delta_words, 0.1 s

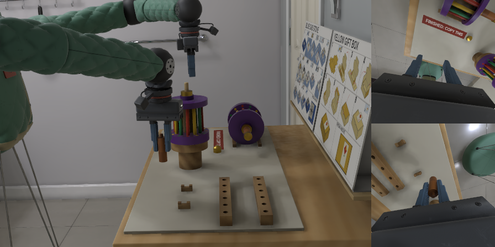R -80 383 1233, 0 100 0, -97 0 22, 20. L 7 269 1703, 0 100 0, 4 0 -100, 53. Camera 509, -1 26 97, 100 5 0

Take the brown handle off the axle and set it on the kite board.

R left 1 down 48 near 5 tipaway 0 close 19 L right 0 tipaway 0
